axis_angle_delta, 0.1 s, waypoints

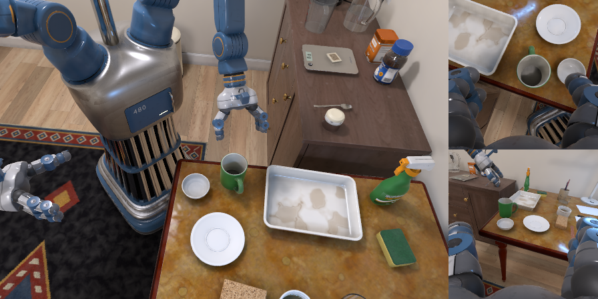R 415 -353 998, 51 85 -12, 86 -51 5, 115, tips 0 -72 116, 15 70 117, -15 70 117. L 524 91 951, 59 -26 -77, -40 -92 1, 97, tips 0 61 116, 15 -59 117, -15 -59 117. Camera 861 -306 1568, -41 42 -81, 65 76 6

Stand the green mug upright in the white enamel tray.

right position: 0.0 0.0 0.0; rotation: 0.47 -0.34 0.81 0.1
left position: 0.5 -2.4 -4.6; rotation: 0.48 0.86 -0.17 8.1; gripper: 9.8; thumb: 0.0 0.1 0.0; index: 0.0 -0.1 0.0; middle: 0.0 -0.1 0.0
